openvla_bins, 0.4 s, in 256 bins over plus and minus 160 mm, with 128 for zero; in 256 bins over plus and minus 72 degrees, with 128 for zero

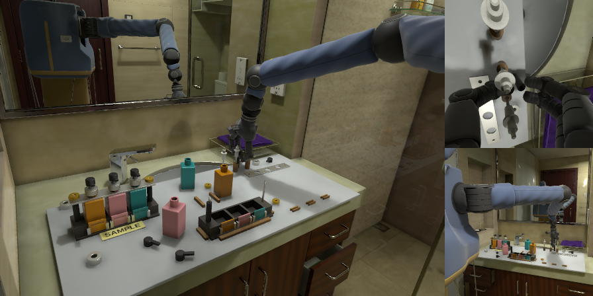R 71 33 1229, -17 81 57, -42 -58 70, 16, tips 0 -20 159, 15 19 160, -15 19 160. Base. Camera 1348, 6 -93 -37

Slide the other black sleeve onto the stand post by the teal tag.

127 135 131 128 128 128 6 128 132 127 128 124 128 128 123 128 128 128 128
